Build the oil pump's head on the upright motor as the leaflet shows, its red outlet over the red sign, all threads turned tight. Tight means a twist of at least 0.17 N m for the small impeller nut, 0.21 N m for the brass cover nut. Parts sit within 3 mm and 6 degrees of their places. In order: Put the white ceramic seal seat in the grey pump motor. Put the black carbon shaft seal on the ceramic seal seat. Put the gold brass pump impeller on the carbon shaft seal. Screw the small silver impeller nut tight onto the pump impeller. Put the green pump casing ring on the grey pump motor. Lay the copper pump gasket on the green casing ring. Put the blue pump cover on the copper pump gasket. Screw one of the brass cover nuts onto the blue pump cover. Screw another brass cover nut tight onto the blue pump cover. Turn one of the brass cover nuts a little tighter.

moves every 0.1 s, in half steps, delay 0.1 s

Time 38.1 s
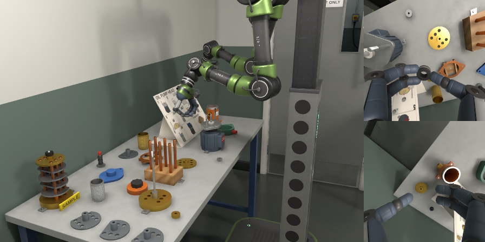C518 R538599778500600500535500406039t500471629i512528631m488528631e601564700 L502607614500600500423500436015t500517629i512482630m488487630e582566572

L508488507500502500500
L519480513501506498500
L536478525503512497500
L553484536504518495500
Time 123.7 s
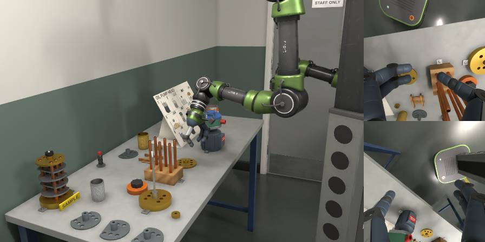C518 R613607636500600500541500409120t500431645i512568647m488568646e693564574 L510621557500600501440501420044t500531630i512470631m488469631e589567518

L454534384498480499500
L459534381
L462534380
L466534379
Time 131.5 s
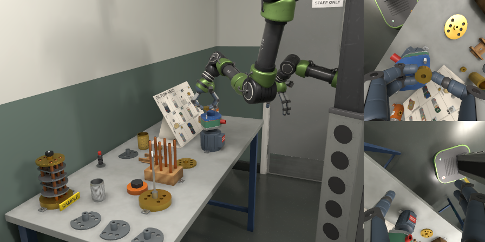C518 R614607636500600500541500409120t500431645i512568647m488568646e693564574 L526603627503600500401503483020t500519629i512481631m488482630e571564550

hold
L501500498
L501508490499500502500
L502522482497500503500
L502536480
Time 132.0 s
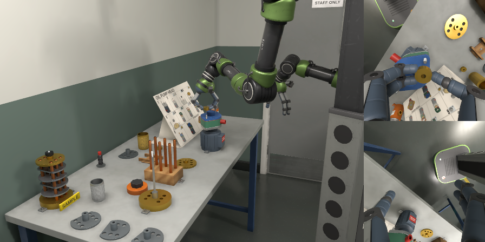C518 R613607636500600500541500409120t500431645i512568647m488568646e693564574 L526604627502600500401502483020t500519629i512481631m488482630e571564549

L501544485
L501540490
L501528496499504502500
L501516498499516502500
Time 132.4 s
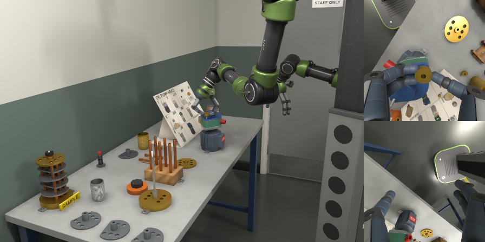C518 R614607636500600500541500409120t500431645i512568647m488568646e693564574 L526611624501600499401501483020t500519629i512481631m488482630e572565547

L500506500500532500500
L501502498501550498500
L501502498501562498500
L501502498501568498500
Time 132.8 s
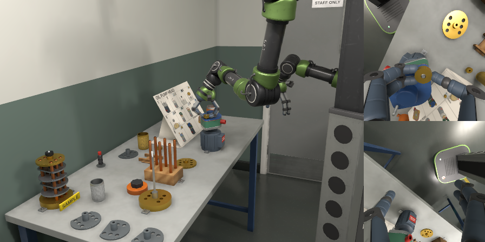C518 R614607636499600500541500409120t500431645i512568647m488568646e693564574 L526613624501600498400501499020t500519629i512481631m488483630e573565544

L501502498502572501500i500506497m500503499
L499500497502572501500
L499500497502568501500
L499500497500548500500
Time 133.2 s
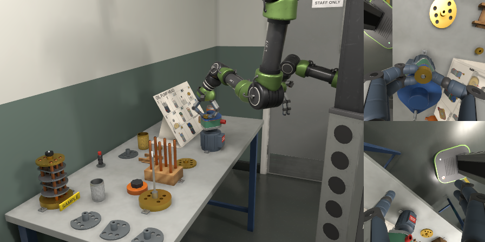C518 R614607636500600500541500409120t500431645i512568647m488568646e693564574 L526613624501600498409501541020t500519629i512481630m488482630e574566538

hold
hold
hold
hold
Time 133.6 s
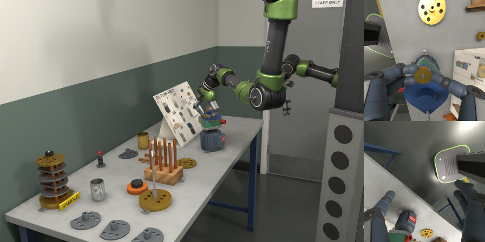C518 R614607636499600500541500409120t500431645i512568647m488568646e693564574 L526613624500600498419501559020t500519629i512481630m488482630e575567536

L504496495502502501500t500498499i500503499m500502500
L508492490504502501500t500501500i500501500m500501500
L513488487t500501500i500498500m500498500
L515486486502500501500t500502500i500497500m500497500
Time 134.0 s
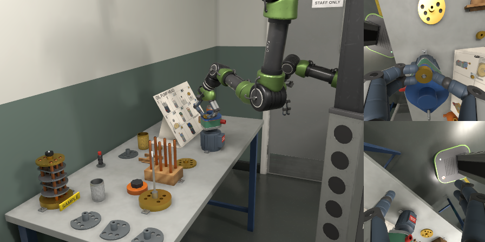C518 R613608636500600500541500409120t500431645i512568647m488568646e693564574 L527612624500600499420500559022t500521630i512482630m488482630e575567535

L515484486t500501499i500495500m500495500
L517486487t500504498i500492500m500492500
L517486487t500512504i500485507m500484506
L519492487t500523515i500482515m500482515
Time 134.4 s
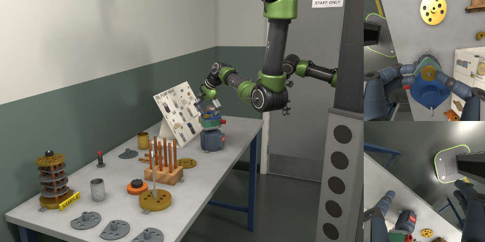C518 R613607636500600500541500409120t500431645i512568647m488568646e693564574 L529610622500600500419500559037t500529630i512475631m488476631e576567533

L516496489t500525515i500479514m500478514
L517500493t500518510m500486509
L533500502500496500500t500504503m500492503
L550498508500490500500t500497500
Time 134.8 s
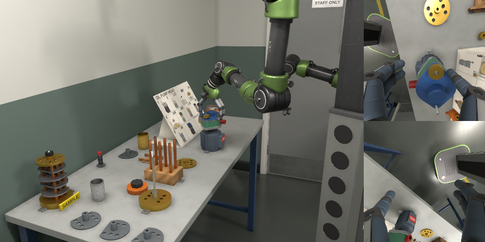C518 R614607636500600500541500409120t500431645i512568647m488568646e693564574 L532609621500600500419500559086t500555646i512452646m488452646e577567531

L558498496500488500500t500495499
L552498475500486500500
L530500455500486500500t500496499
L502500444500486500500t500493500
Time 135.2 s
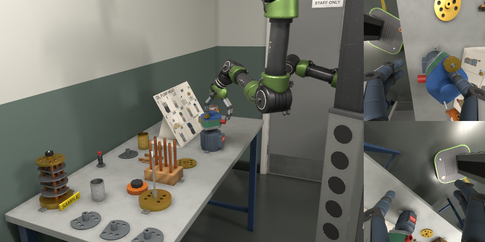C518 R614608637500600500541500409120t500431645i512568647m488568646e693564574 L541609621500600500416499554087t500556645i512451646m488451646e579567529

L468498450498484499500t500493500
L444500467498480499500
L441500508500482500500t500505500
L455502542500484500500t500509500
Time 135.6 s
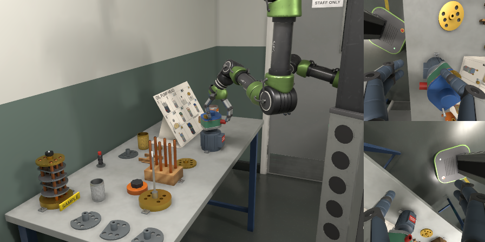C518 R614607636499600500541501409120t500431645i512568647m488568646e693564574 L537609613500600500412500547073t500541645i512451646m488451646e580567524

L487500565500486500500t500511500
L520500568500488500500t500511500
L551498544500488500500
L560498509500488500500t500501501
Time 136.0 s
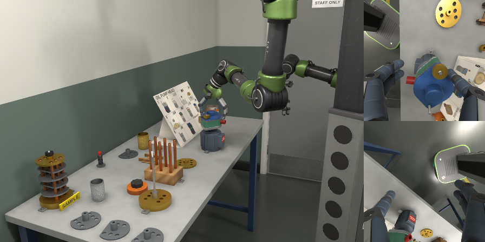C518 R613608636500600500541500409120t500431645i512568647m488568646e693564574 L535610623500600500408500539085t500553645i512451646m488451646e577567533

L549496474502488501500t500498500
L524498451502488501500t500496500
L490500446500486500500
L460502449498482499500t500497500
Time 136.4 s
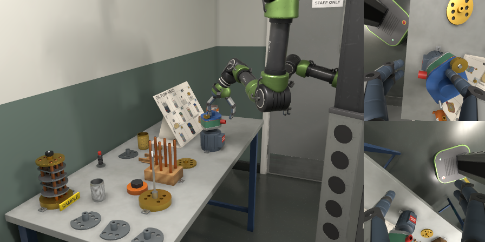C518 R614608637499600500541500409120t500431645i512568647m488568646e693564574 L544609621500600501406499534080t500549645i512451646m488451646e578567532

L442500483500482500500
L441502519500484500500t500508500
L462500551500486500500t500510500
L490500568500488500500t500511500
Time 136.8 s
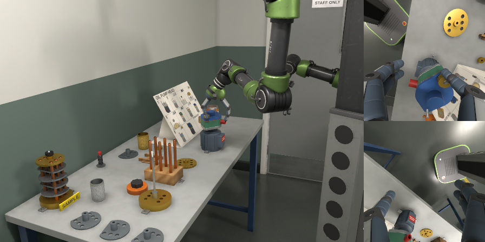C518 R614607635499600501541501409120t500431645i512568647m488568646e693564574 L535609617500600500403500523076t500544645i512451646m488451646e578567531

L526498563500488500500t500507500
L548498539500488500500
L554496501500488500500t500498500
L546496469500488500500t500496500
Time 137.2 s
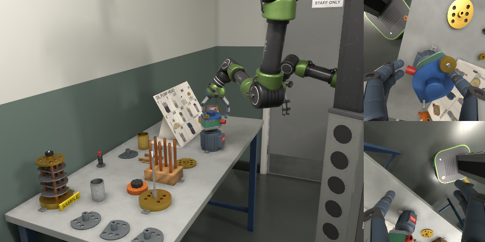C518 R613608637500600500541500409120t500431645i512568647m488568646e693564574 L539610627500600500401500515087t500555645i512451646m488451646e576566540

L519498449500488500500t500495500
L488500441498484499500t500494500
L457502457500482500500
L439500486500484500500t500504500
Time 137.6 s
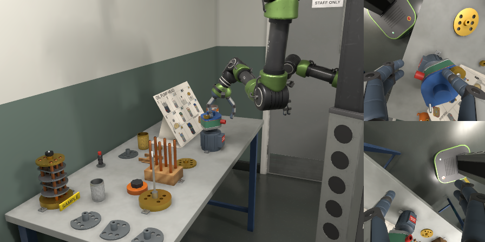C518 R614607636499600500541501409120t500431645i512568647m488568646e693564574 L543609620500600500400500509075t500544645i512451646m488451646e578567535

L444502524500486500500t500508500
L461500555500486500500t500512500
L492498569502488501500t500512500
L525498565500490500500t500505500
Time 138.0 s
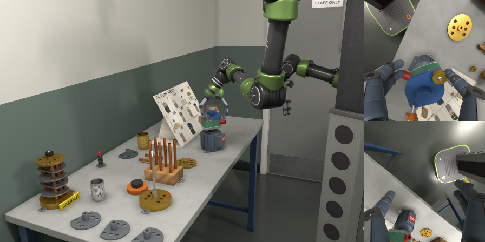C518 R613607635500600501541501409120t500431645i512568647m488568646e693564574 L535609623500600500400500499084t500552645i512451646m488451646e576566540

L548498533500488500500
L556496497500488500500t500499500
L539496464502488501500t500496500
L516498446500486500500t500494500
